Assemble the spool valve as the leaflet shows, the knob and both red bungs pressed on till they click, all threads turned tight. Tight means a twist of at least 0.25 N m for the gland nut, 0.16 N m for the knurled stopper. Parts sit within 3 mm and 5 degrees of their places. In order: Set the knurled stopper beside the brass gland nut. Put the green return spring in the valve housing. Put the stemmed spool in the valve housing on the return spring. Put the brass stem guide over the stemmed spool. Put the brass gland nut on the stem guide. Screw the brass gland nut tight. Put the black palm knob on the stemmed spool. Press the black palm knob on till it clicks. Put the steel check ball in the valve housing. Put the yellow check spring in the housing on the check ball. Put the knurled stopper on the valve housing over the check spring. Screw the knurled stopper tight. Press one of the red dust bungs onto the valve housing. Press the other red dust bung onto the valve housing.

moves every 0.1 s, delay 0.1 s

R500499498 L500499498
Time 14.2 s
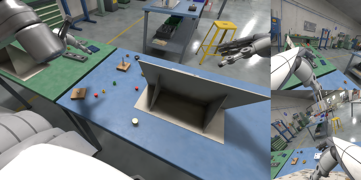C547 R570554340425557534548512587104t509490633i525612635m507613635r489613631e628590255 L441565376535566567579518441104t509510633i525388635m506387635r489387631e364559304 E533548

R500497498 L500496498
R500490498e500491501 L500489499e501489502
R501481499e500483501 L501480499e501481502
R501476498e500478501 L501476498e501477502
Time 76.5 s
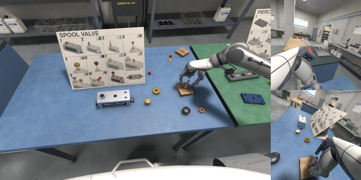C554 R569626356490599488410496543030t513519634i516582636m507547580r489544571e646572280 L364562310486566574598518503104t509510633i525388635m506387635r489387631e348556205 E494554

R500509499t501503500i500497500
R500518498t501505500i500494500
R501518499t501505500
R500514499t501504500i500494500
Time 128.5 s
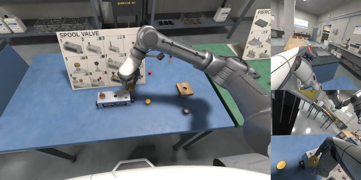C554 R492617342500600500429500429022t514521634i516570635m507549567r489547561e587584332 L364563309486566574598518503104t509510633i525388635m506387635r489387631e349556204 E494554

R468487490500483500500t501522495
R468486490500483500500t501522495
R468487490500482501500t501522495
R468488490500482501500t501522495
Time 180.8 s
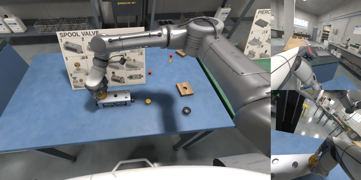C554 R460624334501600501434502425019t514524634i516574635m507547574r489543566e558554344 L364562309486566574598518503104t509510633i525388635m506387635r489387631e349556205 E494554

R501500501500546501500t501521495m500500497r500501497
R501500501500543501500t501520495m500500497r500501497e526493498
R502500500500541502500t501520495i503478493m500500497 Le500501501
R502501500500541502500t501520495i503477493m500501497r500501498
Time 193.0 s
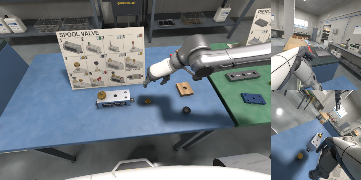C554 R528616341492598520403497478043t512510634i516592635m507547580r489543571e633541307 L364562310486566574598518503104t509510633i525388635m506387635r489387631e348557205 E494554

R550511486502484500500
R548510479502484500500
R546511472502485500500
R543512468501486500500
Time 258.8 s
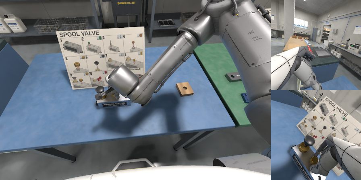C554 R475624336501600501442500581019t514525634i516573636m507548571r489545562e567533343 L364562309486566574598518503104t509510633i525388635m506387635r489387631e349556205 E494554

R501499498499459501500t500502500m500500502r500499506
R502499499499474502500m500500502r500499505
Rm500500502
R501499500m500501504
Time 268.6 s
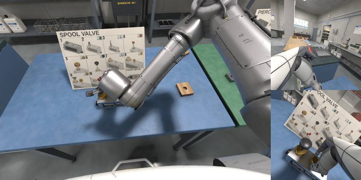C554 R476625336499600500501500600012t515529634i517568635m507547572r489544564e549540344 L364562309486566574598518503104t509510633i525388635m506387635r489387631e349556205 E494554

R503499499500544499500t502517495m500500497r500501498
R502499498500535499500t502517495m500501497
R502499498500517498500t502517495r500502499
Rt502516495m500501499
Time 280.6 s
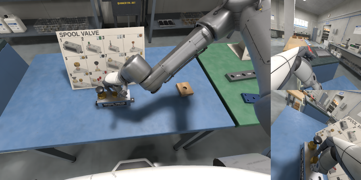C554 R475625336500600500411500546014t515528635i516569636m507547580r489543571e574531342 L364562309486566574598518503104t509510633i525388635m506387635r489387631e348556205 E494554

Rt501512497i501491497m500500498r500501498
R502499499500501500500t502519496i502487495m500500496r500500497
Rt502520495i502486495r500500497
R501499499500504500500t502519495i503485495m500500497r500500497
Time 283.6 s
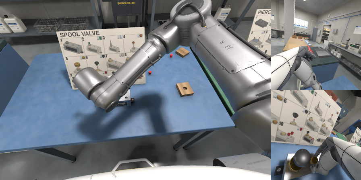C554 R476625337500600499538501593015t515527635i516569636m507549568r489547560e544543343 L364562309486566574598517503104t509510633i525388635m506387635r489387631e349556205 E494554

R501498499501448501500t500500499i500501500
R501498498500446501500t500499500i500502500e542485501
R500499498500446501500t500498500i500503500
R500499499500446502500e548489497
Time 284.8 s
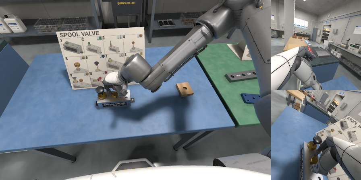C554 R475625336500600499411500545018t515527635i517574636m507547578r489544569e573530342 L364562309486566574598518503104t509510633i525388635m506387635r489387631e349556205 E494554

Rt501506500i500494500
R501499499500501500500t500502500
Ri500494500
hold
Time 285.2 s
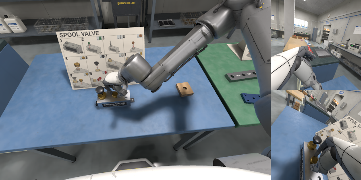C554 R475625336500600499411500546014t515528635i517570636m507547580r489543571e573530342 L364562309486566574598518503104t509510633i525388635m506387635r489387631e349556205 E494554

R500499499500501500500t501509498i500493498m500500499
Rt502516496i502489496m500500497r500500497
Rt502520495i502485495m500500496
R501499499500504501500t502520495r500500497
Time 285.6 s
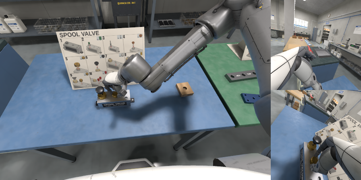C554 R475625336500600499411500546012t515529635i517567635m507547578r489543569e573530342 L364562309486566574598518503104t509510633i525388635m506387635r489387631e349556204 E494554

R501499500500518500500t502519495m500500497r500500497
R501499500500533500500t501518495m500500497r500500497e484513504
R501500500500541500500t502518495m500500497r500500497
R501500500501544499500t501518495m500500497r500501497e465511505
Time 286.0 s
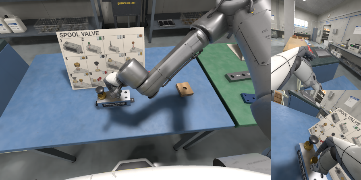C554 R475625336499600498438501579012t515529635i516567635m507547574r489543565e568536343 L364562309486566574598518503104t509510633i525388635m506387635r489387631e349556205 E494554

R501499500501544499500t501518495m500500497r500501497
R501499500501544499500t501518495m500500497r500501497e458510501
R502500500500544499500t501518495m500500497r500501498
R502499500500545499500t501518495m500500497e463513498
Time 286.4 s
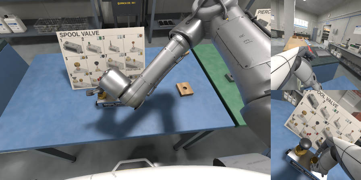C554 R476625337498600498500502600012t515529635i516567635m507547571r489544562e552540344 L364562310486566574598518503104t509510633i525388635m506387635r489387631e349556205 E494554

R502499499500545498500t501518495m500501497r500501499
R502499499501541498500t501518495r499502499
R502499499501525498500t501518495m500501499
R501499499500509499500t501518495
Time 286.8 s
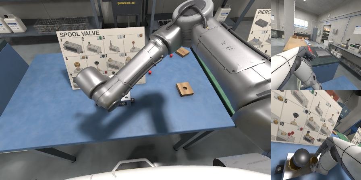C554 R476625337499600499553501585012t515529635i516567635m507548568r489547560e542546343 L364562310486566574598517503104t509510633i525388635m506387635r489387631e349556205 E494554

Rt501518495
Rt501518495
Rt501514497i502489497
Rt500505499i500496499
R501499499500497500500t500499500i500501500
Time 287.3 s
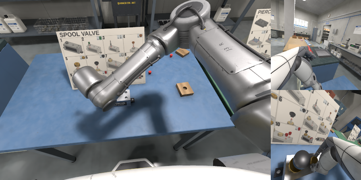C554 R476625337500600499554501584013t515529635i517568636m507548568r488547560e541546343 L364562309486566574598518503104t509510633i525388635m506387635r489387631e349556205 E494554

R501499500500481500500e508491501
R501500500501465501500t500499500
R501499499501458501500i500501500e529486504
R501499498500456501500t500498500i500503500
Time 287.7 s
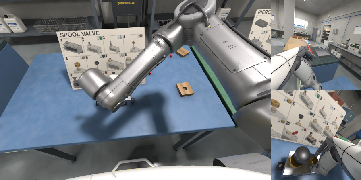C554 R476625337500600499521501598016t515527635i516569636m507548568r488547560e549542344 L364562309486566574598517503104t509510633i525388635m506387635r489387631e349556205 E494554

R501499498500456501500t500497500e536488501
R501499499500456501500
R501499499500456501500t500500499i500502500m500499505r500498504e540489498
R501500498499456502500t501503500m500499506r501497507
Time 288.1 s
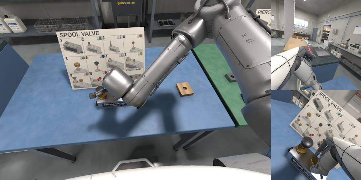C554 R475625337501600500456500590020t514524635i516572636m507548568r488547560e564536344 L364562309486566574598517503104t509510633i525388635m506387635r489387631e349556205 E494554

R501499498499456502500m500500506r501497507e533487495
R502498498499458501500m500498505r500499506
R501498499499474501500m500498504r500500504
R501499500m500499504
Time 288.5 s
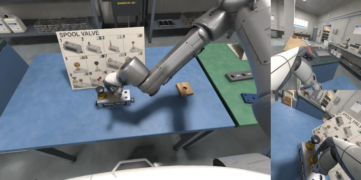C554 R475625336501600500415501552017t515527635i517574636m507547575r489543568e572531342 L364562309486566574598518503104t509510633i525388635m506387635r489387631e348556205 E494554

hold
R501499499500500501500
Rt500501499m499501501
hold
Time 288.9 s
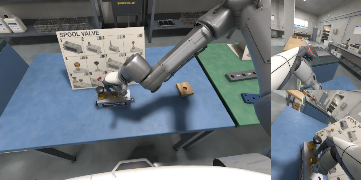C554 R475625336500600500411500545017t515527635i517574636m507546578r489544570e574531342 L364562309486566574598517503104t509510633i525388635m506387635r489387631e349556205 E494554

Rt501502500i500498500m500501502r500500501
Rt500501500i500494500
Rt500500501
R501499499500501500500t500500499i500494500
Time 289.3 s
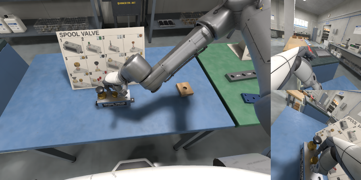C554 R475625336500600499411500545015t515527635i517569636m507547580r489544571e574531342 L364562309486566574598518503104t509510633i525388635m506387635r489387631e349556205 E494554

Ri500494500
Rt501506499i501495499
R501500499500501500500t501512498i501490497m500500497r500500498
Rt502518496i503485494r500500497
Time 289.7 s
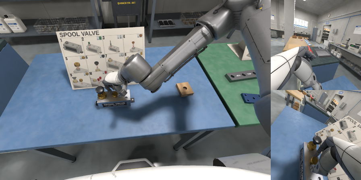C554 R475625336500600499412500547013t515527634i517567636m507547580r489544571e574531342 L364562309486566574598517503104t509510633i525388635m506387635r489387631e349556205 E494554

R502499499500503500500t501518496m500500496r500500497
R502500499500518500500t502518496i503484495m500500497r500500497
R501500500500534500500t501517496m500500497r500500497e482515504
R501499500500541500500t501516496m500500497r500500497
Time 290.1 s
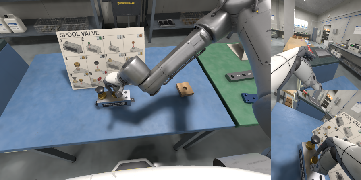C554 R475625336499600499427500568012t515529634i518567636m507547575r489544567e571534343 L364562309486566574598518503104t509510633i525388635m506387635r489387631e348556205 E494554

R501500499500543499500t501517496i501483494m500500497r500500497e464512504
R501500499500544499500t501517496m500500497r500501497
R502500499501544499500t502517496m500500497r500501497e458511501
R502500499501544499500t502517495m500500497r500501497
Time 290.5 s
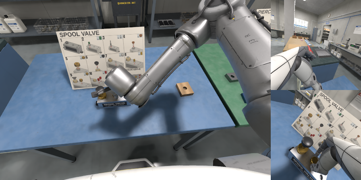C554 R476625337499600498476501597012t515529634i516567636m507548572r489544564e561539344 L364562309486566574598518503104t509510633i525388635m506387635r489387631e349556205 E494554

R502500499500544498500t502517495m500500497e461512498
R502500499500544498500t502517495m500501497r500501498
R502500498501542499500t502517496e468509496
R502499498501526499500t502517496r500501499
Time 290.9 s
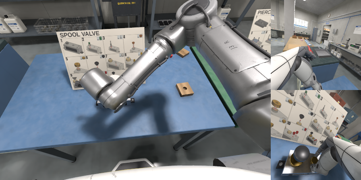C554 R476625337498600499548502588012t515529634i516567636m507548568r489546560e543545343 L364562309486566574598518503104t509510633i525388635m506387635r489387631e349556205 E494554

Rt501517496
Rt501517496
Rt501517496
Rt501513497i502488496
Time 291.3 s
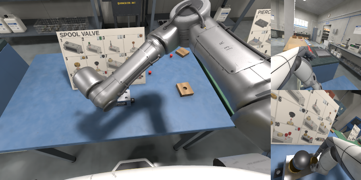C554 R476625336499600499554501584013t515529634i516567636m507549568r489546560e541545343 L364562309486566574598518503104t509510633i525388635m506387635r489387631e349556205 E494554

Rt500504499i500496499
R501500499500497500500t500499500i500501500
R501500499500482500500e507492501
R501499499500465500500t500499500
R500499499500457501500t500499500i500500499e527484503
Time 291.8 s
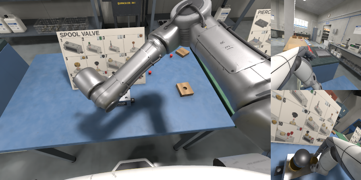C554 R476625337500600499537501593015t515527634i516569636m507549568r489546560e545542343 L364562309486566574598517503104t509510633i525388635m506387635r489387631e349556205 E494554

R500499499500456501500t500497500i500502500
R500499499500456501500i500503500
R500498499500455502500e541490500
R501498499500455502500t500501500i500503500m500499504r500499503
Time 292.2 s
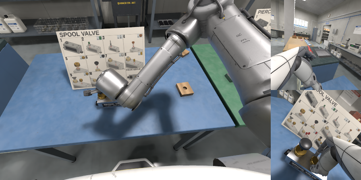C554 R475625336501600499473501596019t514525634i516571636m507549568r489546560e559536344 L364562309486566574598518503104t509510633i525388635m506387635r489387631e349556205 E494554

R501499498500455502500t500502500m500499506r500498506e537490496
R501499498499455502500t501503500m500500506r500497507
R501498499499459501500m500500503r500498507
R501498499500474501500m499500502r500499505
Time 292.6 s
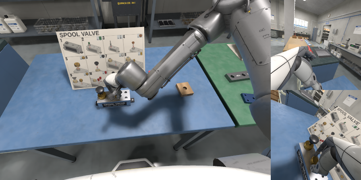C554 R475625336501600500419501558018t515527634i516574636m507548574r489543567e572531342 L364562309486566574598518503104t509510633i525388635m506387635r489387631e349556205 E494554

Rm499500502
Rm500500502
Rm500500502
Rt501502500i500497500m500500505r500500501
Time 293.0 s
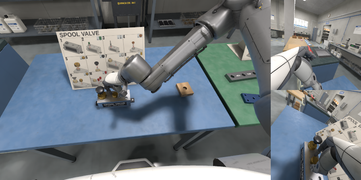C554 R475625336500600500411500545017t515527634i516574636m507547576r489543570e573530342 L364562309486566574598517503104t509510633i525388635m506387635r489387631e349556205 E494554

Rt501505500i500494500
Ri500494500m500500503
Rt500500499i500494500
R501499499500501500500t500502499i500497499
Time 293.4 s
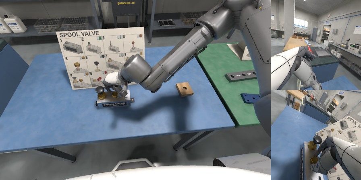C554 R475625336500600500411500545013t515529635i516570636m507547580r489543571e573530342 L364562309486566574598518503104t509510633i525388635m506387635r489387631e349556205 E494554

Rt501508498i501492498m500500499r500501499
Rt502515497i502487496m500500496r500500497
R501499499500501501500t502519496i503484495
R501499499500504501500t502518496m500500497r500500497
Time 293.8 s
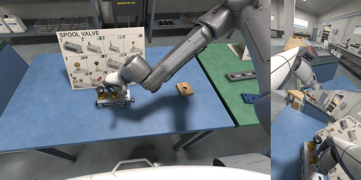C554 R475625336500600499411500546012t515529634i517568636m507547578r489543569e574531342 L364562309486566574598518503104t509510633i525388635m506387635r489387631e349556204 E494554

R501499500500521500500t501518496m500500497r500500497e488506502
R501500500500540499500t502517495m500500497r500500497
R500500500500549499500t501517495m500500497r500500497e466515506
R501500500500552499500t501517495m500500497r500501497e458513505
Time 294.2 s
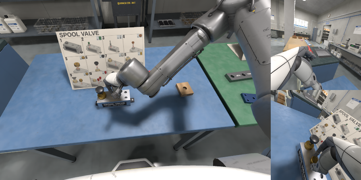C554 R475625336499600499437501578011t515530634i518568636m507547574r489543566e565535344 L364562309486566574598518503104t509510633i525388635m506387635r489387631e348556205 E494554

R502500500500553499500t502517495i501485495m500500497r500501497e453513502
R502499499501553499500t502517495m500500497r500501497
R502499499501552498500t502517495m500500497e456515498
R502499499501548498500t502517495m500501497r500501498
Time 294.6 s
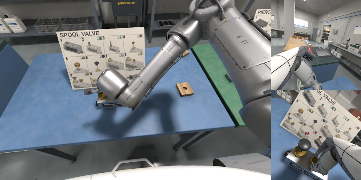C554 R476625337498600498512502599012t515529634i517568635m507548570r489544562e548542344 L364562310486566574598517503104t509510633i525388635m506387635r489387631e349556205 E494554

R502499498501530498500t502517495r500502499
R502499498500511499500t502518495
R502499499t502517495
Rt502517496
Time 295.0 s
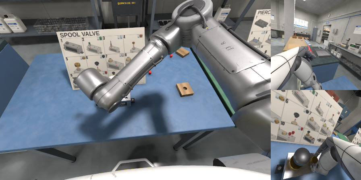C554 R476626336499600499547502588012t515530634i516568635m507549568r489546561e543545343 L364563309486566574598518503104t509510633i525388635m506387635r489387631e349556205 E494554

Rt501513497i502488497
Rt500504499i500496499
R502499499500496500500t500499500i500501500
R501499500500478500500e512490502
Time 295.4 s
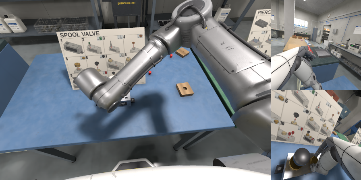C554 R476626336499600499545501589014t515529634i516569636m507549568r489546561e543545343 L364563309486566574598517503104t509510633i525388635m506387635r489387631e349556205 E494554

R501499500501459500500t500499500i500501500
R501499499501450501500e536483503
R501499498500447501500t500498500i500503500
R501499498500447501500e546488499
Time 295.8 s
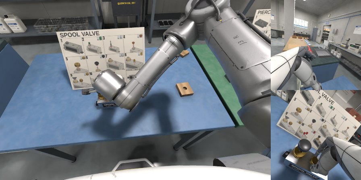C554 R476626337501600500477501597016t515527634i516570636m507549568r489546561e556538344 L364562310486566574598518503104t509510633i525388635m506387635r489387631e349556205 E494554

R500499498499447502500m500500501
R500499498499447502500t500501500i500502500m500499506r500498505e542485495
R501499498500451502500m500498508r500499506
R502498498500469502500m500498505r500499506
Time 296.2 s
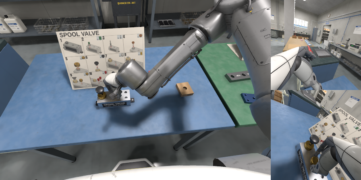C554 R475625336501600500421501561018t514526634i517573636m507548571r489545563e569533343 L364562309486566574598518503104t509510633i525388635m506387635r489387631e348556205 E494554

Rt500501500m500498504r500499505
R501499499499498501500t500501500m500500502r500498504
R501499500m500500502r500499503
Rm500500502
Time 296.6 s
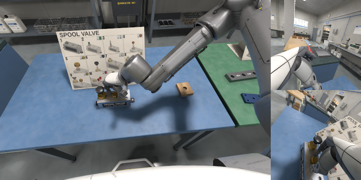C554 R475625336500600499411500545016t515527634i517574636m507546577r489543570e574531342 L364562309486566574598517503104t509510633i525388635m506387635r489387631e349556205 E494554

Rm499500502r500500501
hold
Rt501504500i500496500m500502502
Rt501506500i500494500
R501499499500501500500t500501500i500494500
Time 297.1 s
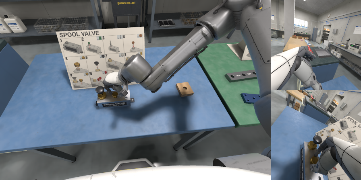C554 R475625336499600499411500545014t515528635i517571636m507547579r489543571e574531342 L364562309486566574598518503104t509510633i525388635m506387635r489387631e349556205 E494554

Ri500494500
Rt500505499i500495499
R501500499500501500500t501513497i501490497m500500498r500500498
Rt502519495i502485495m500500496r500500497
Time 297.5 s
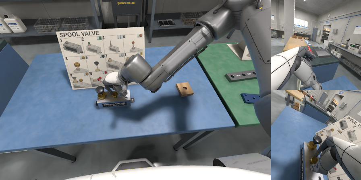C554 R475625336500600499411500546013t515529635i516568636m507548580r489543571e574531342 L364562309486566574598517503104t509510633i525388635m506387635r489387631e349556205 E494554

Rt502519495i503484495r500500497
R501499499500511500500t502519495m500500497r500500497
R501499500500530500500t502519495m500500497r500500497e484512503
R501500500500544500500t502519495m500500497r500500497
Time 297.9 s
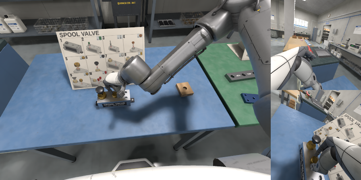C554 R475625336499600499423500564012t515530634i517568636m507548575r489543566e571533343 L364562309486566574598518503104t509510633i525388635m506387635r489387631e348556205 E494554

R501500500500549499500t502518495m500500497r500501497e462514505
R501499500500550499500t502518495m500500497r500501497
R501499500501550499500t502518495m500500497r500501497e453512501
R501500500501551498500t502519495m500500497r500501497
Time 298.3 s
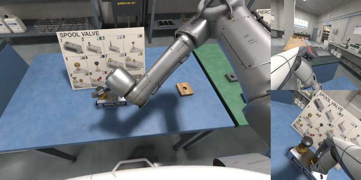C554 R476625337498600498487501599012t515529635i518567636m507548571r489544563e556540344 L364562310486566574598518503104t509510633i525388635m506387635r489387631e349556205 E494554

R501500499500551498500t502519495m500500497e457515497 Le500500501
R502499499500539498500t502520495i501486495m500501497r500501499
R502499498501518498500t502519495r500502499
R503499498501505499500t503520495
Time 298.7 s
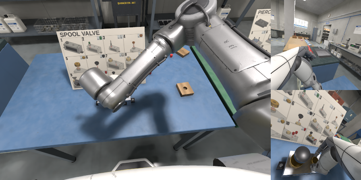C554 R476625337499600499539502592012t515529635i518567636m507548568r489546561e545544343 L364562309486566574598517503104t509510633i525388635m506387635r489387631e349556205 E494554

hold
hold
R501499499
R500499499
